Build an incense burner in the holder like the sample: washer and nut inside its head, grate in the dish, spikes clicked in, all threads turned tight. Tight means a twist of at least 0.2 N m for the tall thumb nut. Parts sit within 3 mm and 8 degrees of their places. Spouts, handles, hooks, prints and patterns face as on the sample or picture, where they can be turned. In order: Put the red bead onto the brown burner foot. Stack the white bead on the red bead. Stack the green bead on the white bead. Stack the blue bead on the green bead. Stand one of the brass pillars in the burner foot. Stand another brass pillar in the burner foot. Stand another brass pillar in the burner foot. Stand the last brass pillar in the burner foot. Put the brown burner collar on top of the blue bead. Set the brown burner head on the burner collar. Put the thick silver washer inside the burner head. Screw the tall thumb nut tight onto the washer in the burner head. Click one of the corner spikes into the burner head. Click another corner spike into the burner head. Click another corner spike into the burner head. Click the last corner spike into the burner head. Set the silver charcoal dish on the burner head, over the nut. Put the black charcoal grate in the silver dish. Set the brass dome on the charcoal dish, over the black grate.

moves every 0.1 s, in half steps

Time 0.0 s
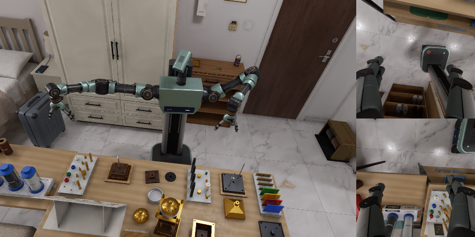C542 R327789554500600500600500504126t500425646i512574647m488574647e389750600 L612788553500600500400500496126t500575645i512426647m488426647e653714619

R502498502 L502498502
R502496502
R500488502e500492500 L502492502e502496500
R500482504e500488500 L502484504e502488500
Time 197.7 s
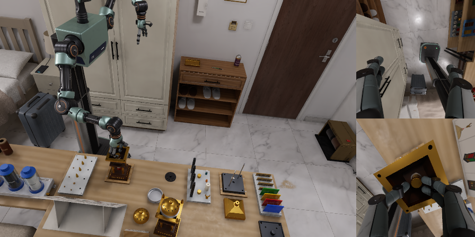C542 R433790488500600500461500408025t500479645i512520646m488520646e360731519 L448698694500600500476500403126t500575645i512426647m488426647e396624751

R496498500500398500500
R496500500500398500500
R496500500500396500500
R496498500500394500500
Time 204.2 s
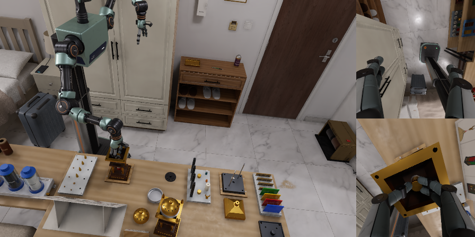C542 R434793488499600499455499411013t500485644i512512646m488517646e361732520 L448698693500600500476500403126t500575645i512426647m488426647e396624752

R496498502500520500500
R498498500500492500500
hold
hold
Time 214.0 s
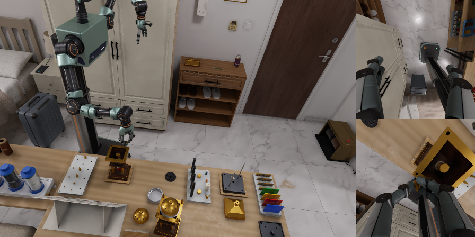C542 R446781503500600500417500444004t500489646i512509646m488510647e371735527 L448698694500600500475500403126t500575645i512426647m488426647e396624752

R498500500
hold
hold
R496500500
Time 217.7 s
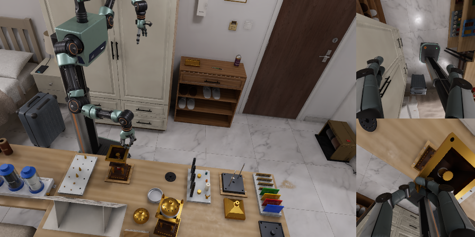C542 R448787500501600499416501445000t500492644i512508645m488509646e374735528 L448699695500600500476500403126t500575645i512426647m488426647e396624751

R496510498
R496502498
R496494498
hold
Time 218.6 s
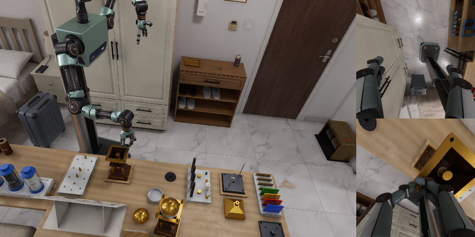C542 R448786500500600500416500445000t500491644i512508646m488509646e373735528 L448698694500600500476500403126t500575645i512426647m488426647e396624752

Rt500499500i500501500m500501500
R498494500t500498500i500502500m500502500
Rt500498499i500503499m500504499
R498496500t500498499i500503499
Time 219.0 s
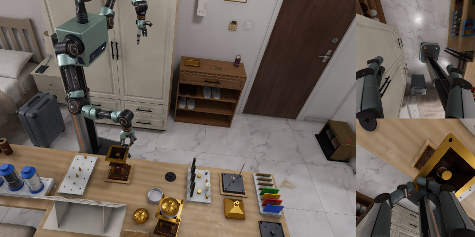C542 R448785500501600500416501445007t500488644i512510646m488512646e373735527 L448698694500600500475500403126t500575645i512426647m488426647e396624752

Rm500503500
R498496500i500502500
R498482500t500499501i500503501
R496466500t500498501
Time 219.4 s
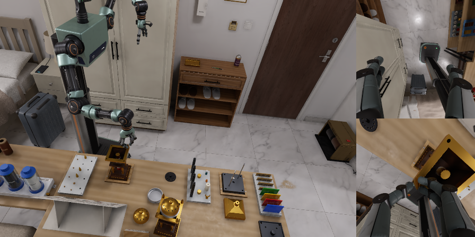C542 R448783500501600500416501445011t500486645i512513646m488514646e373735527 L448698693500600500476500403126t500575645i512426647m488426647e396624752

R492456503t500498501m500501500
R483456506t500498501i500502501
R459466513
R434480520
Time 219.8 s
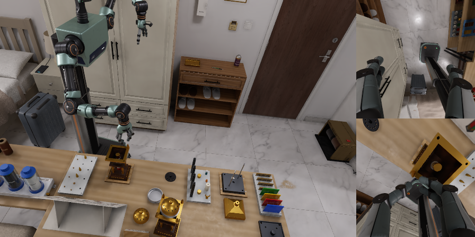C542 R442775502501600500416501445014t500484646i512515647m488515646e369733523 L448698694500600500476500403126t500575645i512426647m488426647e396624752

R410498524
R398516524
R396532520
R401544513
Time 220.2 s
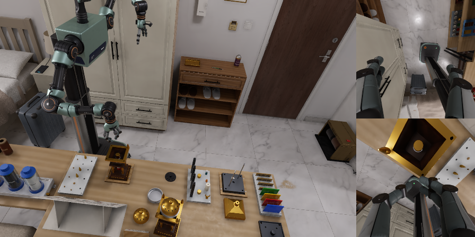C542 R421780506501600500416500445014t500484646i512515647m488515646e345726515 L448698694500600500475500403126t500575645i512426647m488426647e396624752

R405558511
R413564510
R417568510
R414570508500498500500
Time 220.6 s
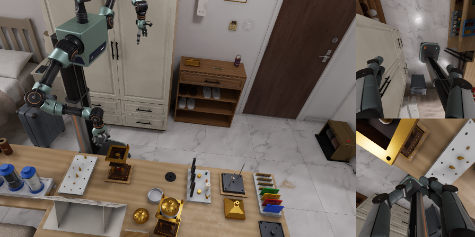C542 R403794508501600500417501445014t500484646i512515647m488515646e328713509 L448698694500600500476500403126t500575645i512426647m488426647e396624751

R416572506
R416574506
R418574507
R420572507
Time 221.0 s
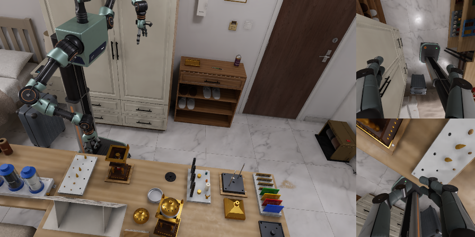C542 R386810510501600500417501444014t500484646i512515647m488515646e318710512 L448698694500600500476500403126t500575645i512426647m488426647e396624751

R423572509
R431566510
R451552508
R468534506
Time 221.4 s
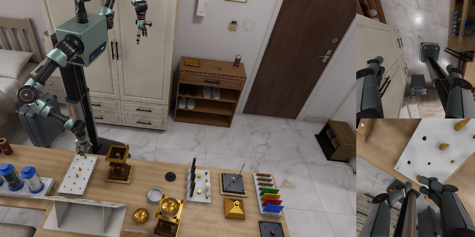C542 R373823511501600500417501444014t500484646i512515647m488515646e311715521 L448698694500600500476500403126t500575645i512426647m488426647e396624751

R486516504
hold
R500500500
hold
hold
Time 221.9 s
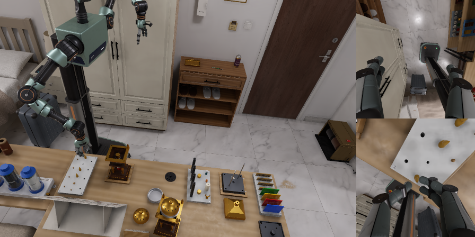C542 R372825511501600500417501444014t500484646i512515647m488515646e310716523 L448698694500600500476500403126t500575645i512426647m488426647e396624751

hold
R500510500500500502500
R500522500
R500528502
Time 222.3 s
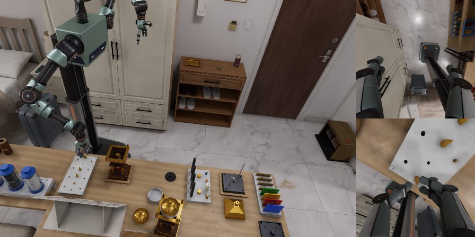C542 R372828511500600500417500444014t500484646i512515647m488515646e311719525 L448698694500600500476500403126t500575645i512426647m488426647e396624751

R500528502
R498526500
R498520498
R498512500
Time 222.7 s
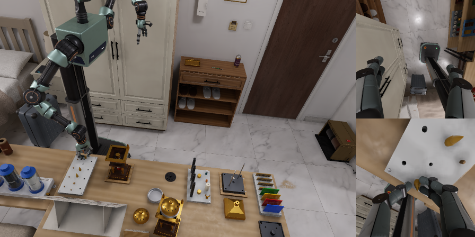C542 R372833511500600500417500444014t500484646i512515647m488515646e313725529 L448698694500600500476500403126t500575645i512426647m488426647e396624751

hold
R498500500
hold
Rt500505500i500495500m500497501
Rm500496501
R498500500t500506500i500494500m500495500
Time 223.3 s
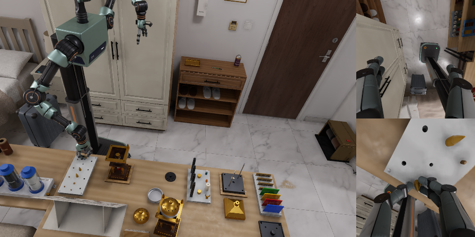C542 R372834511500600500417500444009t500487646i512512647m488514647e313725530 L448698694500600500476500403126t500575645i512426647m488426647e396624751

Rt500506500i500494500m500494500
Rt500501500i500494500m500499500
Rt500502499i500498499m500498499
Rt500506497i500496498m500495498
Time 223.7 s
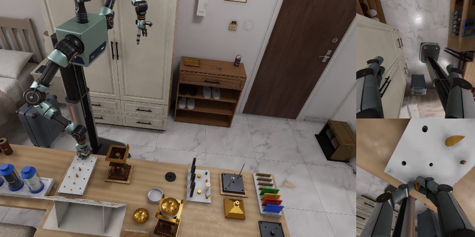C542 R372834511500600500417500444005t500488646i512509648m488512647e313725530 L448698694500600500476500403126t500575645i512426647m488426647e396624751

Rt500507497m500495498
Ri500497498
R500492500t500505498
R500484502
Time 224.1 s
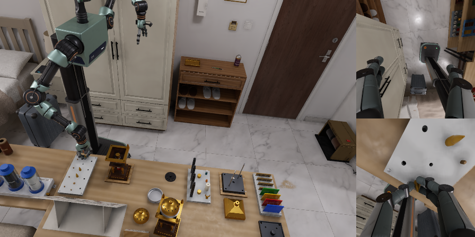C542 R372833511500600500417500444004t500489646i512509647m488511647e313725529 L448698694500600500476500403126t500575645i512426647m488426647e396624751

R498482502
R500484500
R500488500
hold
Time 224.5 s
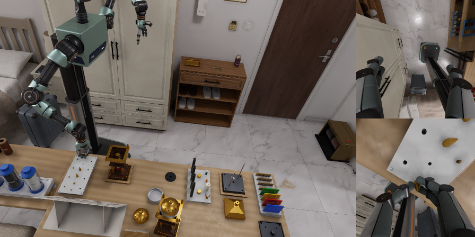C542 R372830511500600500417500444004t500489646i512509647m488511647e312722527 L448698694500600500476500403126t500575645i512426647m488426647e396624751

R498498500
hold
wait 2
R510488497
R524474495
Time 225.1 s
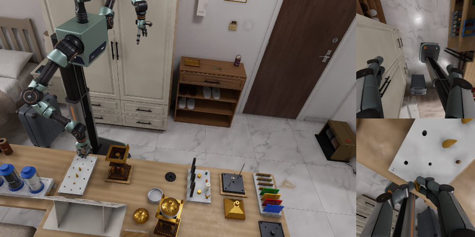C542 R373829511500600500417500444004t500489646i512509647m488511647e312722527 L448698694500600500476500403126t500575645i512426647m488426647e396624751

R541456491
R555442490
R563432489
R567424490
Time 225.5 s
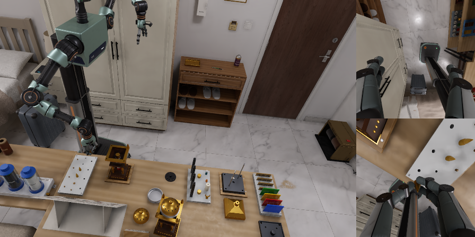C542 R385816509500600500417500444004t500489646i512509647m488511647e316718520 L448698694500600500476500403126t500575645i512426647m488426647e396624751

R564422495500502500500
R562420497
R560416499
R557414502
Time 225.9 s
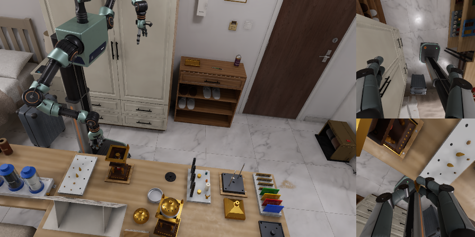C542 R399798508500600500416500445004t500489646i512509646m488511647e324713511 L448698694500600500476500403126t500575645i512426647m488426647e396624751

R557418502
R562422499
R570436492500502500500
R569456488
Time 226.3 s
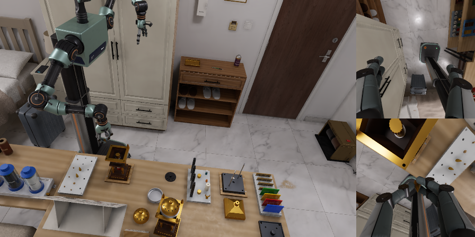C542 R413784507500600500416500446004t500489646i512509646m488511647e333715508 L448698694500600500476500403126t500575645i512426647m488426647e396624751

R557476489
R537490492
R516498496
R502500498
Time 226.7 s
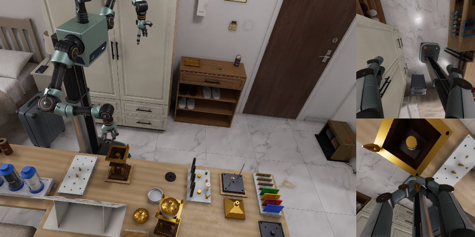C542 R420782505499600500416500446004t500489646i512509646m488511647e341724513 L448698694500600500476500403126t500575645i512426647m488426647e396624751

hold
hold
R503500494
R508500485
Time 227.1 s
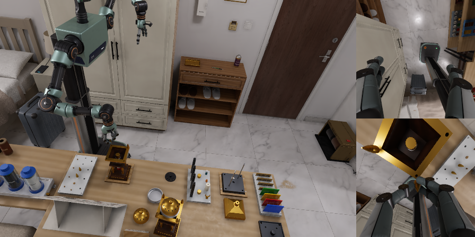C542 R421782504500600500416500446004t500489646i512509646m488511647e342724513 L448698694500600500476500403126t500575645i512426647m488426647e396624751

R508502485
R505504491
R500504496
R496502500i500498500m500495498
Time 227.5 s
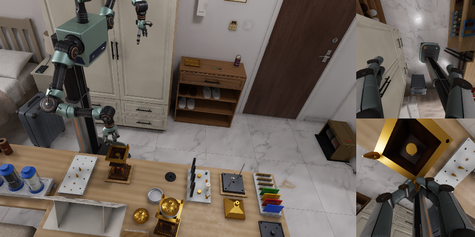C542 R422783502500600500416500446004t500489646i512509647m488511647e344725514 L448698693500600500476500403126t500575645i512426647m488426647e396624751

R496504502
R498506502
R498506500
hold
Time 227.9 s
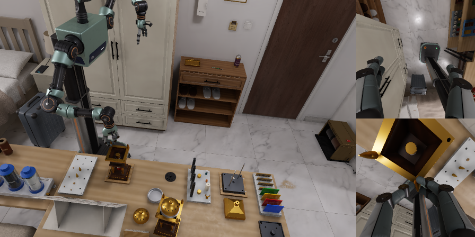C542 R422785502500600500416500446004t500489646i512509647m488511647e343726515 L448698694500600500476500403126t500575645i512426647m488426647e396624751

hold
hold
hold
R498504500t500510496i500494497m500491496
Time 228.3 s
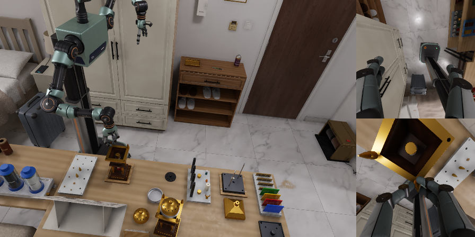C542 R422785502500600500416500446004t500489646i512509647m488511647e343726515 L448698694500600500476500403126t500575645i512426647m488426647e396624751

R498510500t500517492i500488495m500486494
R498512502t500522488i500484492m500482491
R498514500t500522487i500484492m500481491
R496518500t500524486i500482491m500479490
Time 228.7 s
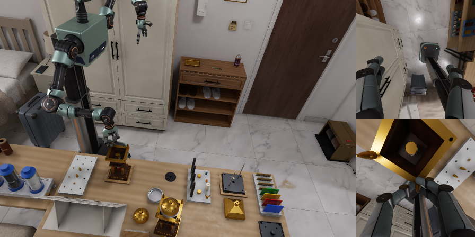C542 R422786502500600499416500446000t500492645i512508646m488510646e344727516 L448698694500600500475500403126t500575645i512426647m488426647e396624751

R496522500t500526484i500480490m500477488
R496526498t500528483i500478489m500477489
R496530498t500527483
Ri500479489
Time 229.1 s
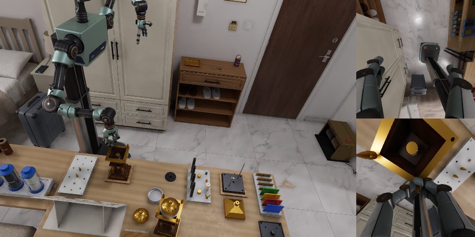C542 R422787502500600499416499445000t500493644i512504644m488511646e345728517 L448698695500600500476500403126t500575645i512426647m488426647e396624751

hold
R494520497
R494512497
R494504499
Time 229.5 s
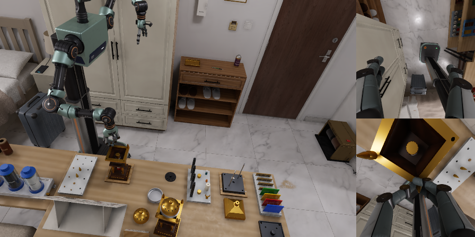C542 R423787503500600500416500446000t500493643i512499642m488511646e345728516 L448699694500600500476500403126t500575645i512426647m488426647e396624751

R494496499i500485492
R494496497i500493496m500475487
Ri500491495m500476488
R494496499
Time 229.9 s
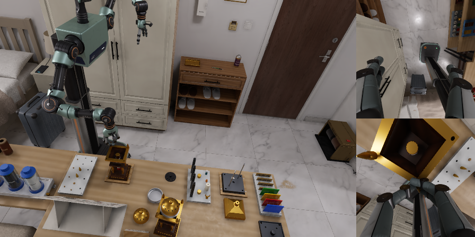C542 R422786502499600500416500446000t500494643i512497641m488511646e344727516 L448698694500600500476500403126t500575645i512426647m488426647e396624751

hold
hold
Rt500515492i500495497m500486494
Rt500501500i500499500m500498500
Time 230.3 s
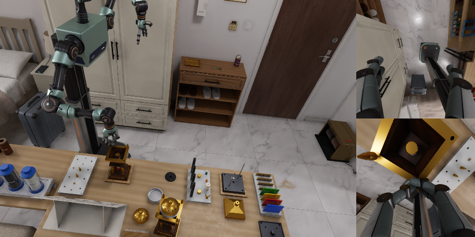C542 R422786502499600500416500446000t500493644i512497641m488512646e344727516 L448698694500600500475500403126t500575645i512426647m488426647e396624751

Rt500499500i500501500m500501500
R498496498t500498500i500503500m500502500
Rt500497499i500504500m500503499
Ri500505500m500504499
Rm500504500
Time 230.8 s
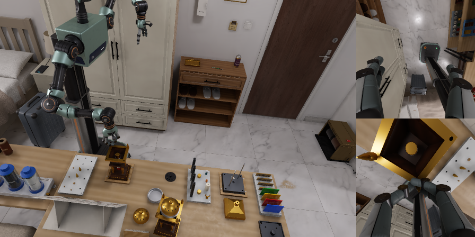C542 R422786502500600500416500446001t500489644i512499641m488515646e344727516 L448698694500600500475500403126t500575645i512426647m488426647e396624751

R498494500i500504501m500503500
R496482500
R496466502i500502501m500499500
R492456503t500499500i500504501m500498500
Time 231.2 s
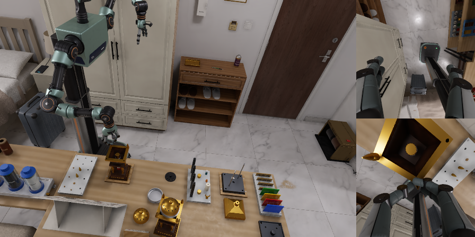C542 R422782502500600500416500446005t500489643i512503642m488518646e343725513 L448698693500600500476500403126t500575645i512426647m488426647e396624751

R487458506t500497501i500508503
R467470510t500496502i500509504
R449488512i500508503
R438518505500498500500t500498501i500506502
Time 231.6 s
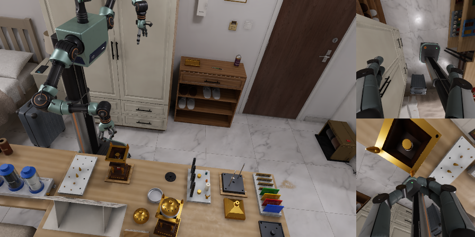C542 R416777504500600499416499446012t500485645i512511645m488516646e336712505 L448698694500600500475500403126t500575645i512426647m488426647e396624751

R437546495t500498500
R440568483
R445580474t500499500
R444584468
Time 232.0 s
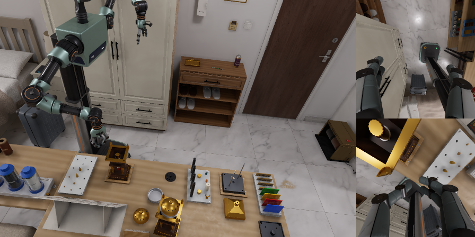C542 R403790501500600500416499445015t500483645i512515646m488516646e329703503 L448698694500600500476500403126t500575645i512426647m488426647e396624751

R440582467
R434580465
R430574468500498498500
R424570468
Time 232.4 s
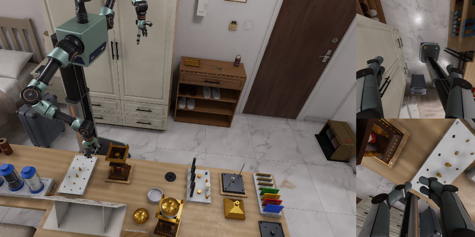C542 R390807493500600500417500445015t500483645i512515646m488516646e323707507 L448698693500600500476500403126t500575645i512426647m488426647e396624751

R424566470
R425560474
R429554478
R448540486
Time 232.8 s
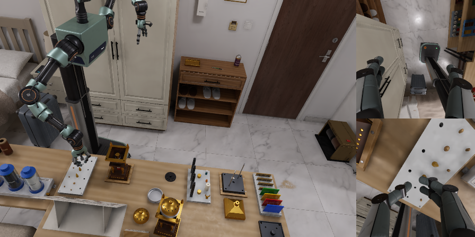C542 R374821487501600500417501444015t500483645i512515646m488516646e319710512 L448698693500600500476500403126t500575645i512426647m488426647e396624751

R467530494
R484516498
hold
hold
hold
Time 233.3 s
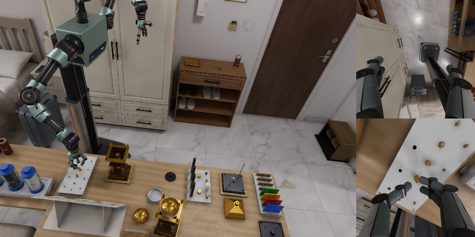C542 R370825486501600500417500445015t500483645i512515646m488516646e318713514 L448698694500600500476500403126t500575645i512426647m488426647e396624751

hold
R498510500500498502500
R500522500
R500528502
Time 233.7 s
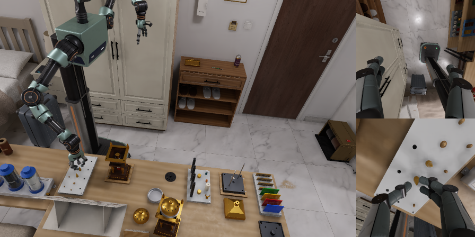C542 R370828486500600500417500444015t500483645i512515646m488516646e319716516 L448698693500600500476500403126t500575645i512426647m488426647e396624751

R500526502
R498524502500500500500
R498520500
R498512500
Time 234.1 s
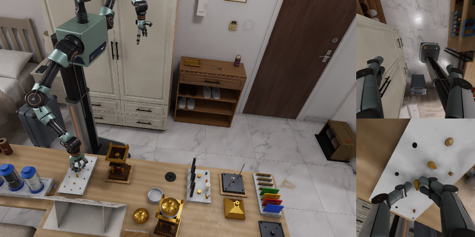C542 R370833486500600500417500444015t500483645i512515646m488516646e321722520 L448698694500600500476500403126t500575645i512426647m488426647e396624751

hold
R498500502
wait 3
Rt500504500i500496500m500496500
R498500500
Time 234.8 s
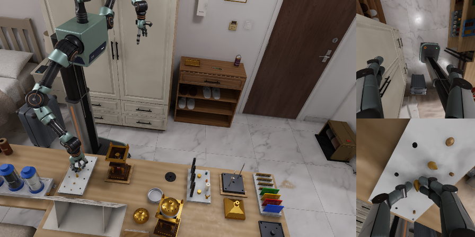C542 R370834486500600500417500444012t500485645i512513646m488514646e321722520 L448698694500600500476500403126t500575645i512426647m488426647e396624751

Rt500504500i500496500m500496500
Rt500504500i500496500m500496500
Rt500502500i500496500m500496500
Rt500501500i500499500m500499500
Rt500504498i500498499m500498499
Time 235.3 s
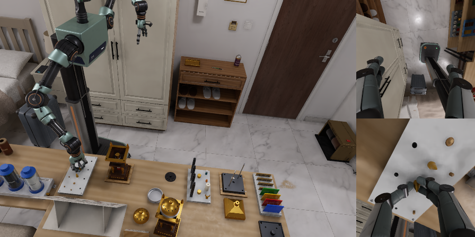C542 R370834486500600500417500444006t500487646i512510647m488511647e321722520 L448698694500600500476500403126t500575645i512426647m488426647e396624751

Rt500506497i500498498m500497498
R500492500i500496498m500496498
R500484502
R498480502t500504499i500497499m500496499
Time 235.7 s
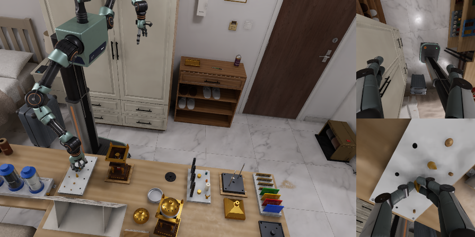C542 R370832486500600500417500444005t500489645i512509646m488511646e321721519 L448698693500600500476500403126t500575645i512426647m488426647e396624751

R498482500t500503499i500498500
R498488500
Rt500503499
Rm500497499
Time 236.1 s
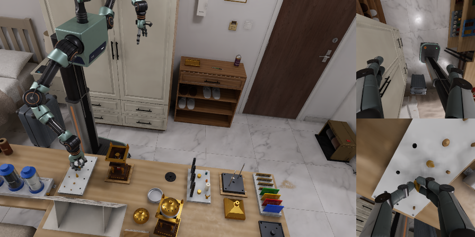C542 R370830486499600500417500444005t500489645i512510646m488511646e320719518 L448698694500600500476500403126t500575645i512426647m488426647e396624751

hold
R500496500
R504484500500498500500
R512468499
